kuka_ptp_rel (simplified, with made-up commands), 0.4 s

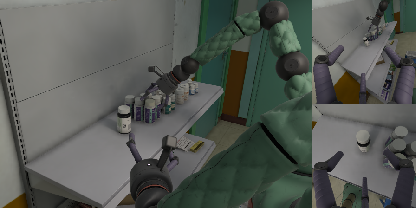R joints 16 23 -8 115 27 5 98, 632 -330 164, 69 9 -71, 42 -86 30, 102. L joints 30 8 19 105 69 80 44, 494 198 270, 36 -93 -7, -93 -37 7, 102. Torso joints 471. Camera 346 737 656, 21 -89 -42, -97 -24 3

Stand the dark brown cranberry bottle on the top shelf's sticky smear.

R: PTP_REL {A1 -1.90, A2 4.45, A3 0.66, A4 -5.07, A5 -37.67, A6 1.85, A7 37.86}
R: GRIP(102.0)
L: PTP_REL {A1 -0.02, A2 0.06, A3 -0.01, A4 -0.06, A5 0.01, A6 -0.02, A7 0.03}
